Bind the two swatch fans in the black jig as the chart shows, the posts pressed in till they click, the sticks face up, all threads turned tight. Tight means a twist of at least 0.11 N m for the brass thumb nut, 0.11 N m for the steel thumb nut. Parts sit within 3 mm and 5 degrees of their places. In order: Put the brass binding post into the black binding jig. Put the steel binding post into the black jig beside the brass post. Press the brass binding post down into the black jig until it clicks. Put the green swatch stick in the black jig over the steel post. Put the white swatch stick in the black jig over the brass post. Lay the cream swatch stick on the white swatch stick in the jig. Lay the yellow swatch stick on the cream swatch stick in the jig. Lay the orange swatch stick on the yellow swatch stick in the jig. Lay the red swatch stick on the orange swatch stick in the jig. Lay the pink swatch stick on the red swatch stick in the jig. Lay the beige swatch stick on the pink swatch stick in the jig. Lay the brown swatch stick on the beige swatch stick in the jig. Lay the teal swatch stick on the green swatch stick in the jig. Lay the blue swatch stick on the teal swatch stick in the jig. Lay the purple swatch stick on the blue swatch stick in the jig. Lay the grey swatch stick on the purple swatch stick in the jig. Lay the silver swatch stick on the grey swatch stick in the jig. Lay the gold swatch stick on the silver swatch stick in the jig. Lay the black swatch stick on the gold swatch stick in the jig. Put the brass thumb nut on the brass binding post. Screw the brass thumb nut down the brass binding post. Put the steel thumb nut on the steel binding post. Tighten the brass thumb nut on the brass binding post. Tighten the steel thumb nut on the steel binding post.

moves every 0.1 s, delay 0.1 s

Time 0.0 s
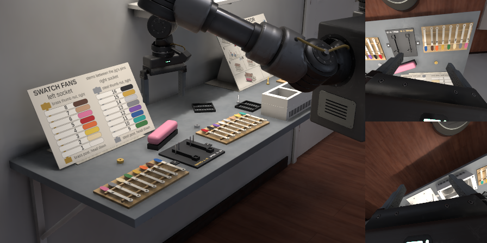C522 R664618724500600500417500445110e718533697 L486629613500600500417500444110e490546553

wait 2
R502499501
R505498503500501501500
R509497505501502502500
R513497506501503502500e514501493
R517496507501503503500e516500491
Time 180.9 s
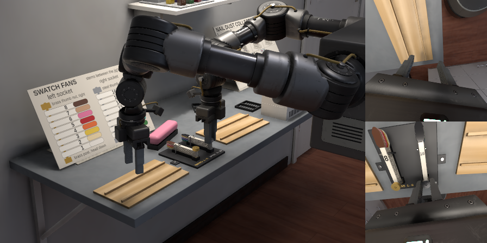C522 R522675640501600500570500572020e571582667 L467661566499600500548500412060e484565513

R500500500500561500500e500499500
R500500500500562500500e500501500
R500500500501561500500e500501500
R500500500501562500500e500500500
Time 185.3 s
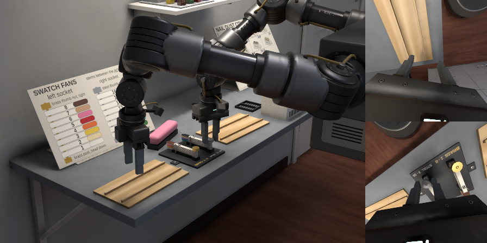C522 R522675640500600500415500447029e569568659 L467661566499600500548500412060e484565513

R500499500500512500489
R500499500501525500500
R500500500501542500500
R500501500501553500500
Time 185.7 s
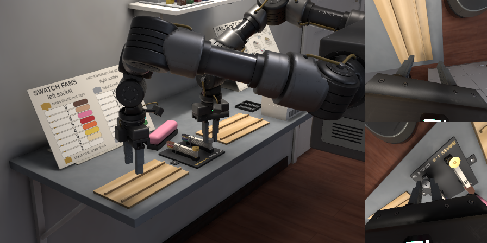C522 R522675640501600500403501474021e569570660 L467661566499600500548500412060e484565513

R500501500500561500500
R500500500500562500497
R500500500500562500497
R500501500501562500500
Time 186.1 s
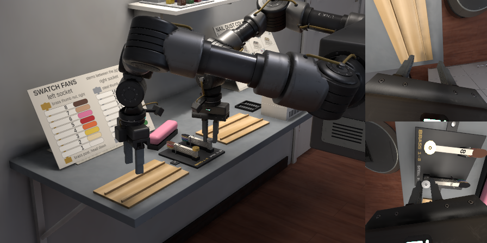C522 R521675640501600500415501553020e570576664 L467661566499600500548500412060e484565513

R500501500501562500500
R500501500501561500500
R500500500500561501500
R500500500500562501500e502506504
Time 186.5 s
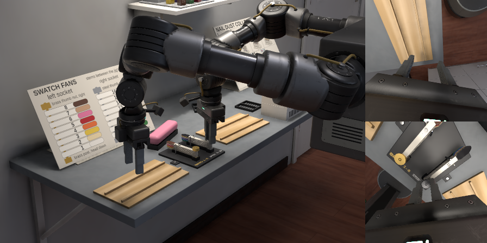C522 R522675640501600500472500596020e570581666 L467661566499600500548500412060e484564513

R500500500500562500500e500500500
R500500500501562500500e499499498
R500500500501561500500e499499498
R500500500500562500500e500499500
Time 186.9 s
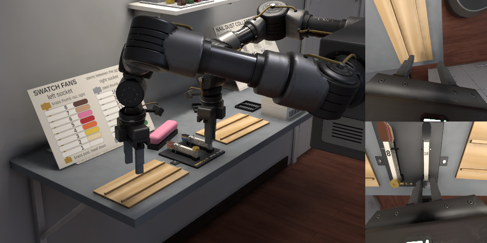C522 R522675640500600500552500585020e571582667 L467661566499600500548500412060e484564513

R500500500500562500500e500498500
R500500500500562500500e500499500
R501500500501562500500e500501500
R500500500500562500500e500499500
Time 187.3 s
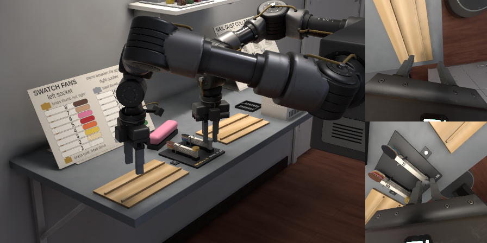C522 R522675640500600500598500519020e571582667 L467661566499600500548500412060e484565514

R500500500500562500500
R500500500500562500500e500500500
R500500500500561500500e500501500
R500500500500562500500e500498500
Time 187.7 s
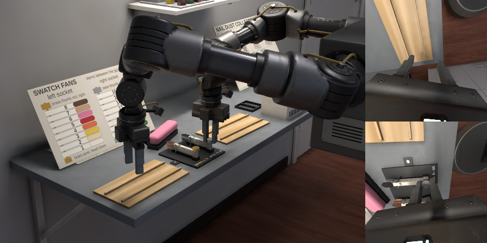C522 R522675640500600500574500432020e571582667 L467661566499600500548500412060e484564514

R500500500500562500500e500498500
R500500500500562500500e500499500
R500500500501562500500e500501500
R500500500500556500509e500504499
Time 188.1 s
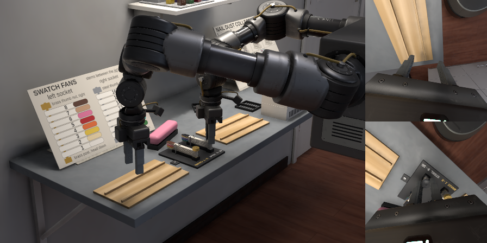C522 R521675640500600500499500400020e571582667 L467661566499600500548500412060e484564514

R500500500500527500500
R500500501500493500500
R501500500500464500500e499489497
R501500500500449500500
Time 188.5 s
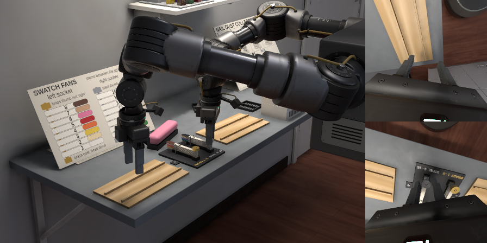C522 R521675640500600500485500401029e571583667 L467661566499600500548500412060e484565513

R500500500499442500500
R500500500499442500500
R500500500500441500500e498485493
R500499500500441500500
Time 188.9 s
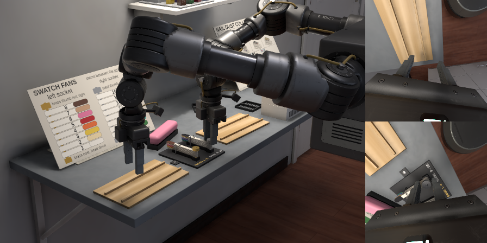C522 R521676640500600500557500418029e570578665 L467661566499600500548500412060e484565513

R500499500500441500500e497482489
R501499500500442500500e498489493
R501500500500442500500e499494496
R500500500499441500500e500500500
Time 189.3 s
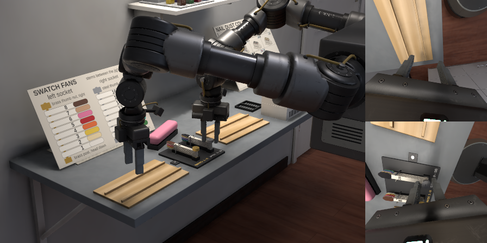C522 R522675640500600500599500484029e569572662 L467661566499600500548500412060e484565514

R500500500499442500500e500502501
R500499500500441500500
R500500500500442500500e500499500
R500500500500442500500e500502501
